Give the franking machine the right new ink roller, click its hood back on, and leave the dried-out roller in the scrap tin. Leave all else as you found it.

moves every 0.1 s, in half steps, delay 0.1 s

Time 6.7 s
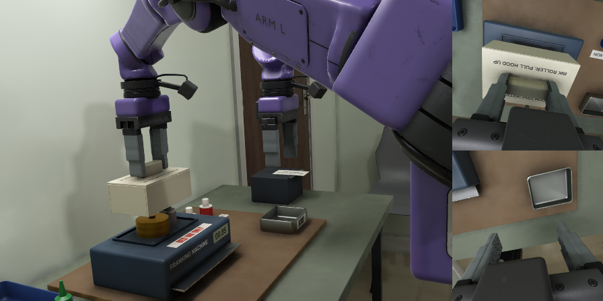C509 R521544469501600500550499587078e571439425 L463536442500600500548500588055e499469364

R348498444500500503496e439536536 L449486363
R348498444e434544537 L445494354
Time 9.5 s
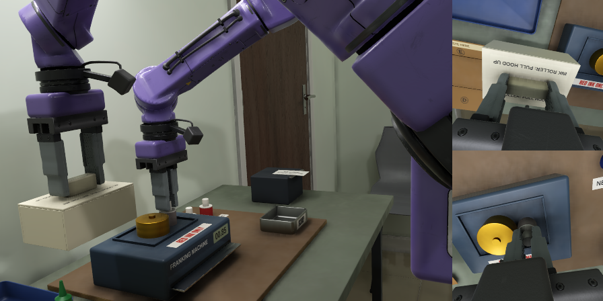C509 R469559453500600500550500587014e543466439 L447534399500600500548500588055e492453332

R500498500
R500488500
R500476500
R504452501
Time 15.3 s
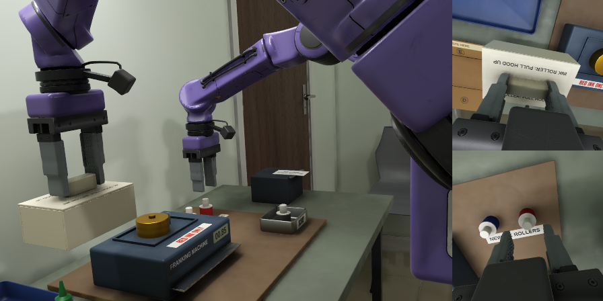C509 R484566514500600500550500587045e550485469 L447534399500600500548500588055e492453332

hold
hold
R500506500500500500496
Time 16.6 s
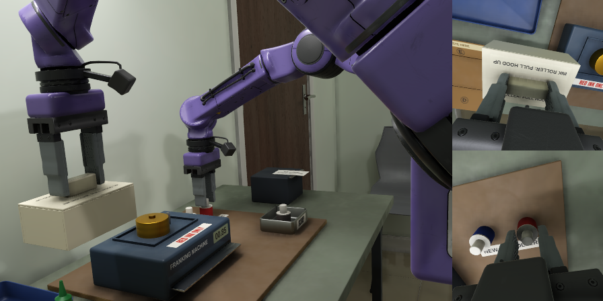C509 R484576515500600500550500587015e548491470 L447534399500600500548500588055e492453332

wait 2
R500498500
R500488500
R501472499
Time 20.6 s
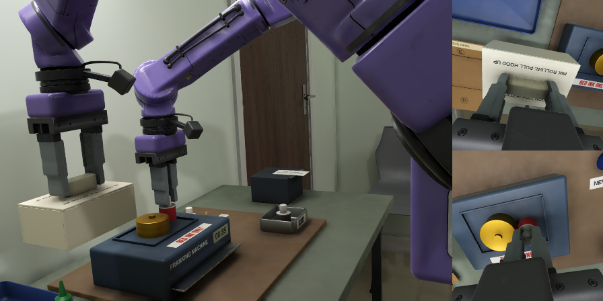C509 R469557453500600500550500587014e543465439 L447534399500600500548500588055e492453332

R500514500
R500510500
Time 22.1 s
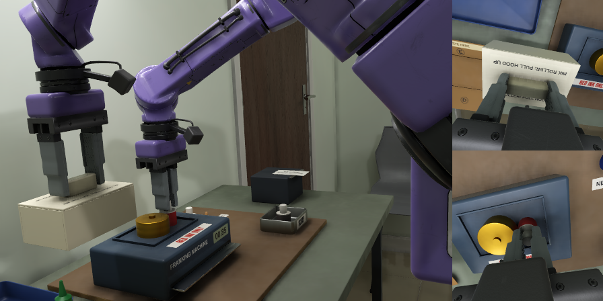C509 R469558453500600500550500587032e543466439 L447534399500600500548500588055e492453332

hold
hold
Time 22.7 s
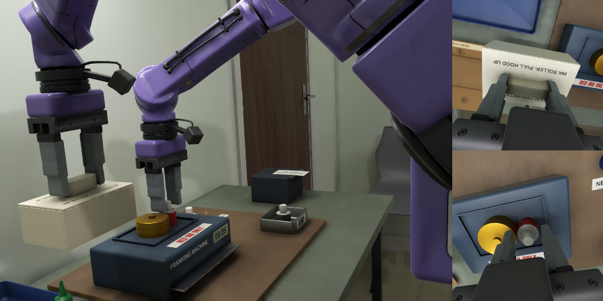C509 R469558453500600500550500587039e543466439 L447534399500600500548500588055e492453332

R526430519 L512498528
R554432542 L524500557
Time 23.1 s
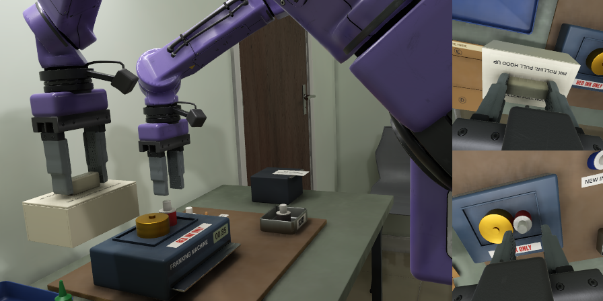C509 R473549456499600501550500587039e550458440 L449534403500600500548500588055e493454338

R616474596 L551498634
R620478600 L555500644
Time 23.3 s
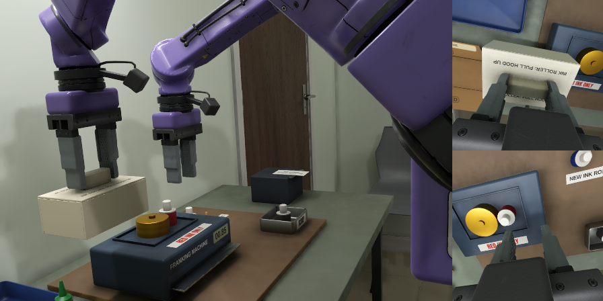C509 R481546463499600501550500587039e556453443 L452534412500600500548500588055e494457345

R621480598 L558500646
R616480593 L557504642
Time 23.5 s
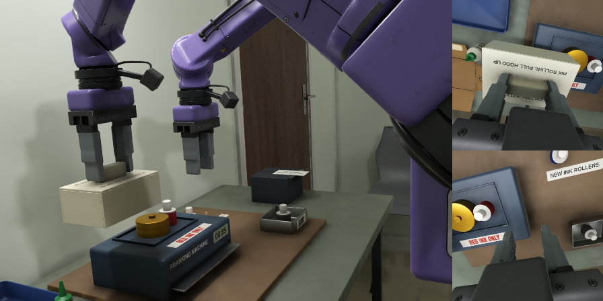C509 R490544471499600500550500587039e562449447 L456534423500600500548500588055e496461354

R604482582 L553514631
R582486565 L540538602
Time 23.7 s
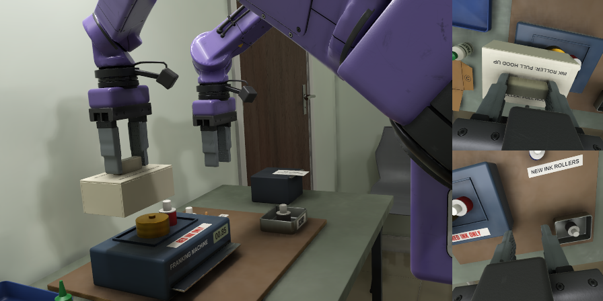C509 R499543478499600500550500587039e568446450 L460534434500600500548500588055e499467362

R557492544 L527562568
R532496524 L513576536
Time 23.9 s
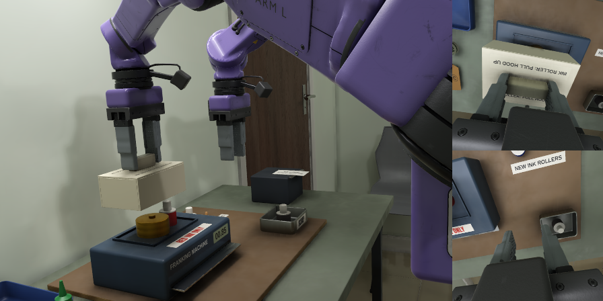C509 R505542483499600500550500587039e572445452 L464536442500600500548500588055e500473368

R515498511 L503576514
L500562503e488526508
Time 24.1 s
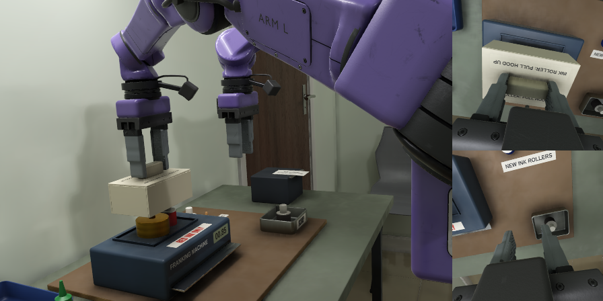C509 R508541485499600500550500587039e573445452 L465543445500600500548500588055e500476370

L500548500
L500534500
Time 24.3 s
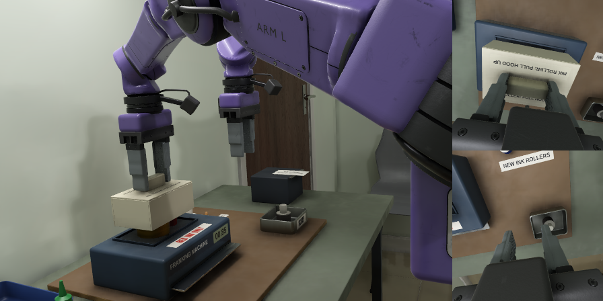C509 R508541485500600500550500587039e573445452 L465548445500600500548500588055e499478370

L500524500
L500514500
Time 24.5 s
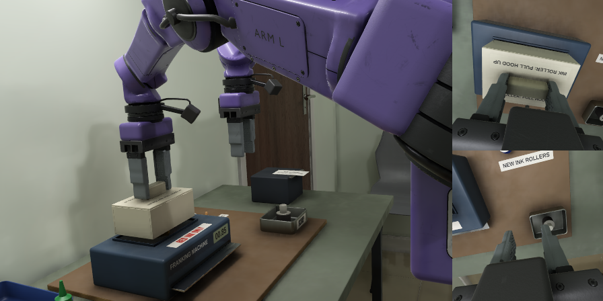C509 R508541485500600500550500587039e573445452 L465550445500600500548500588055e499479370

hold
hold
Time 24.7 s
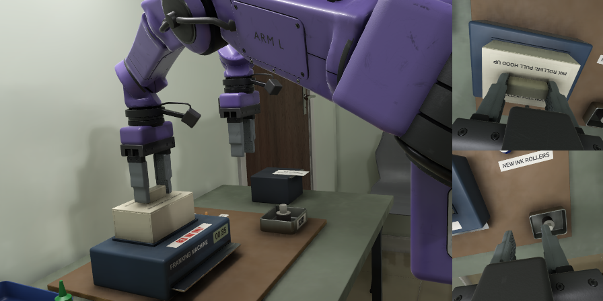C509 R508541485500600500550500587039e573445452 L465551445500600500548500588055e499479370

hold
hold
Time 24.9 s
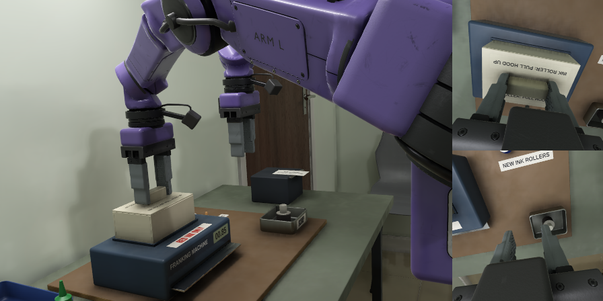C509 R508541485500600500550500587039e573445452 L465552445500600500548500588055e499479370

L500508500
L500518500
L500526500
L500534500
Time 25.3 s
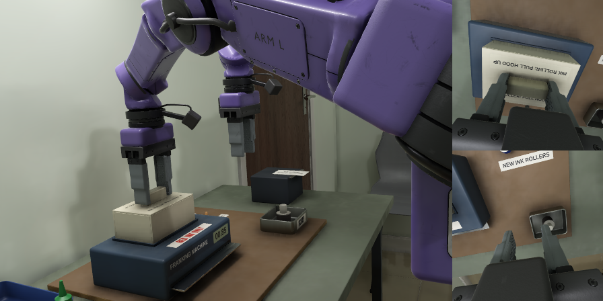C509 R508541485500600500550500587039e573445452 L465552445500600500548500588055e499479370

L500536500
L500534500
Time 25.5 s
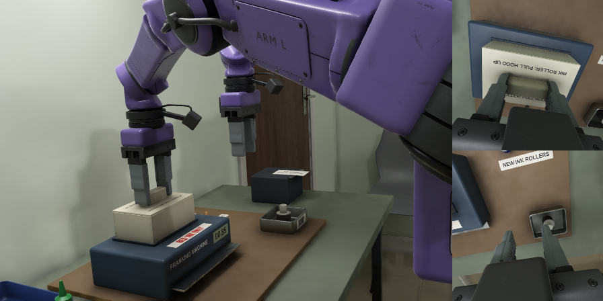C509 R508541485499600500550500587039e573445452 L465552445500600501548500588055e499480371

L499524501
L500516500
L499506501
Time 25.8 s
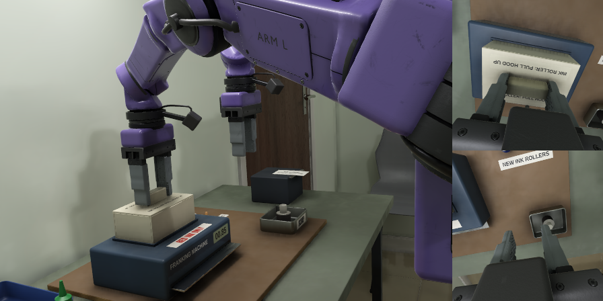C509 R509541485499600500550500587039e573445452 L465552445500600501548500588055e499480371

L500498500
L500496500
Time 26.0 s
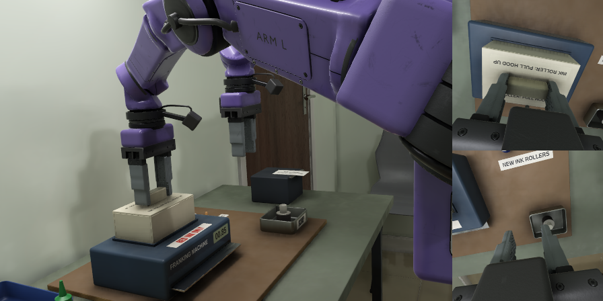C509 R508541485500600500550500587039e573445452 L465552445500600501548500588055e499479370

hold
hold
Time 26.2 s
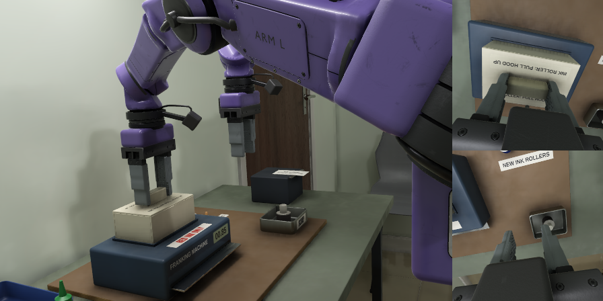C509 R508541485500600500550500587039e573445452 L465552445500600501548500588055e499479370

hold
L500498500499500499511
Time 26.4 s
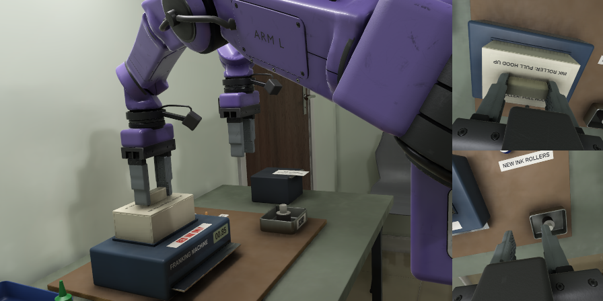C509 R508541485500600500550500587039e573445452 L465552445500600501548500588055e499479370

L500500500499500499525
R500500500
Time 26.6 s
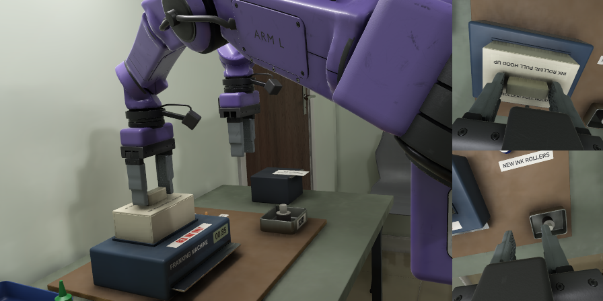C509 R508541485500600500550500587039e573445452 L465552445500600500548500588080e499479370

L500502500
L500492500
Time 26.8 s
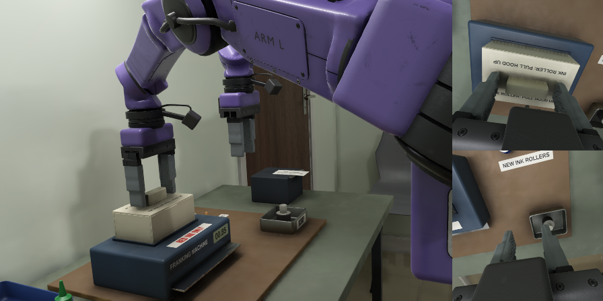C509 R508541485500600500550500587039e573445452 L465552445500600500548500588080e499479371

L500480500
L501458496
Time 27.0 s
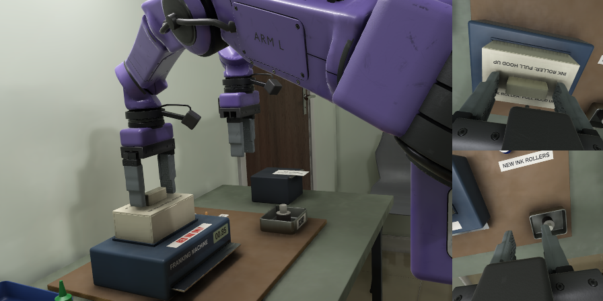C509 R508541486500600500550500587039e573445452 L465551445500600500548500588080e499479371

L502438489
L507428466
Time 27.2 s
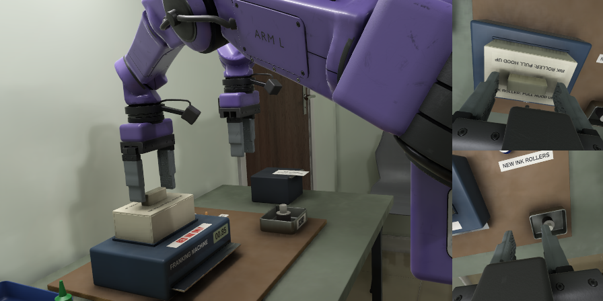C509 R508541486500600500550500587039e573445452 L465547445500600500548500588080e499477370

L512428440
L518438410
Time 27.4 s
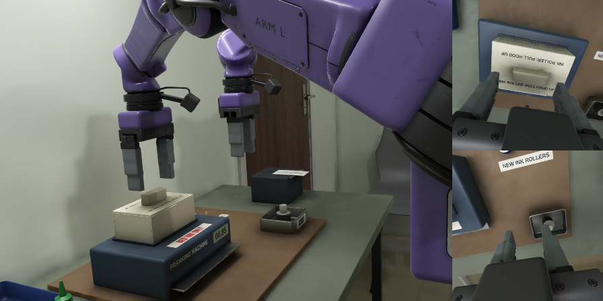C509 R508541486500600500550500587039e573445452 L465542442500600500547500588080e500471366

L521446392
L524458389
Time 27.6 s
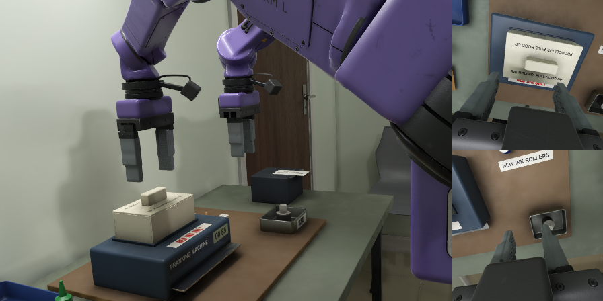C509 R508541486500600500550500587039e573445452 L467537434500600500547500588080e500462360

L524466400e506424408
L518476424
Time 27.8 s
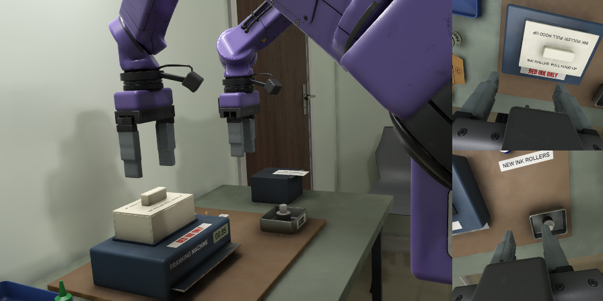C509 R508541485500600500550500587039e573445452 L468534426500600500547500588080e501455352

L513482447
L507490469
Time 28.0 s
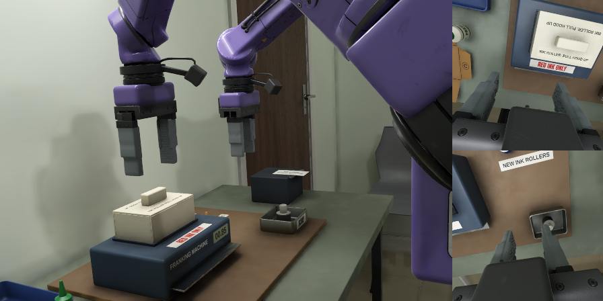C509 R508541485500600500550500587039e573445452 L470533421500600501547500588080e501452347

hold
hold
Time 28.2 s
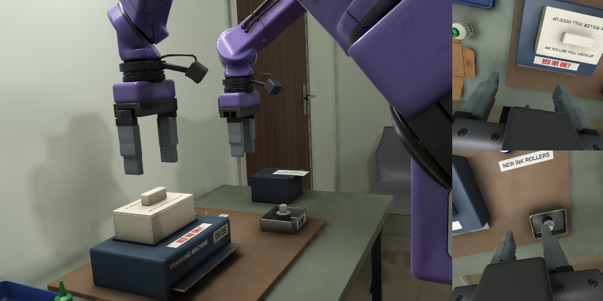C509 R508541485500600500550500587039e573445452 L470532419500600500548500588080e501451346

hold
hold
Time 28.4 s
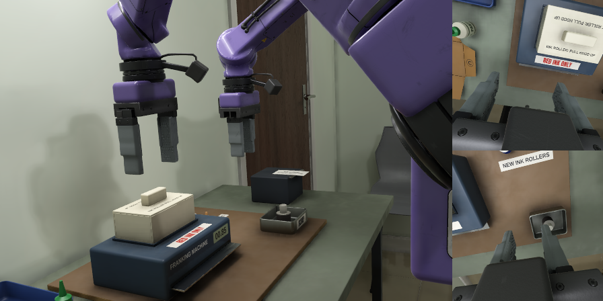C509 R508541485500600500550500587039e573445452 L470532419500600500548500588080e501451346

hold
hold
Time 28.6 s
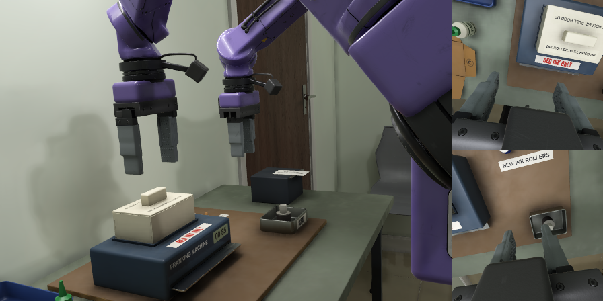C509 R508541485500600500550500587039e573445452 L470532419500600500548500588080e501451346

hold
hold
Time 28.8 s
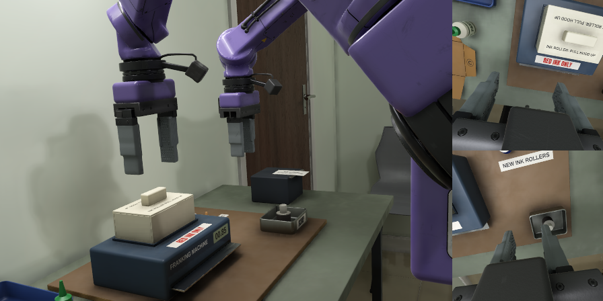C509 R508541485500600500550500587039e573445452 L470532419500600500548500588080e501451346

hold
hold
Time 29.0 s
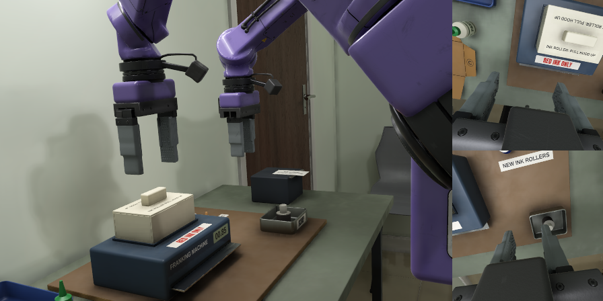C509 R508541485500600500550500587039e573445452 L470532419500600500548500588080e501451346

done
